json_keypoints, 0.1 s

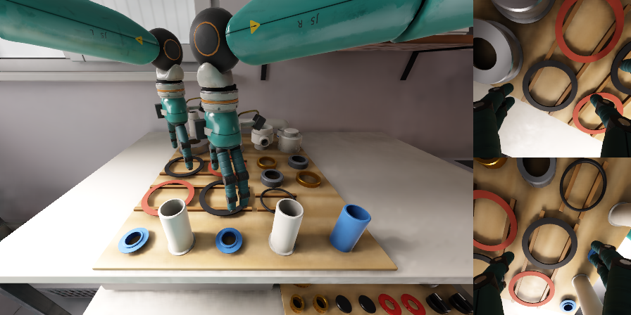R 461 25 62, -1 -1 -100, -92 -40 1, 119, tips 0 -68 145, 12 68 147, -12 68 147. L 587 149 62, 1 1 -100, -88 -47 -1, 119, tips 0 69 145, 12 -67 147, -12 -67 147. Base. Head 0 30. Camera 198 0 269, 87 0 -50, 0 -100 0
{"right": {"points": [462.3, 26.1, 182.5, 524.6, 53.2, 61.6, 397.4, -2.7, 63.4], "thumb": [0.0, -68.4, 145.3], "index": [11.5, 67.6, 146.7], "middle": [-11.5, 67.6, 146.7]}, "left": {"points": [585.4, 148.6, 181.8, 525.5, 116.4, 61.0, 647.7, 182.3, 62.6], "thumb": [0.0, 68.8, 145.3], "index": [11.5, -67.2, 146.7], "middle": [-11.5, -67.2, 146.7]}, "base": [0.0, 0.0, 0.000], "head": [0.000, 0.522]}

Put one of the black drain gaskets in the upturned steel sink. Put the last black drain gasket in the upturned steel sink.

{"right": {"points": [462.8, 26.5, 178.8, 525.0, 53.7, 57.9, 397.9, -2.3, 59.7], "thumb": [0.0, -68.6, 145.2], "index": [11.5, 67.9, 147.0], "middle": [-11.5, 67.9, 147.0]}, "left": {"points": [585.9, 149.1, 178.4, 525.9, 116.9, 57.6, 648.3, 182.9, 59.2], "thumb": [0.0, 68.8, 145.1], "index": [11.5, -67.6, 146.6], "middle": [-11.5, -67.6, 146.6]}}
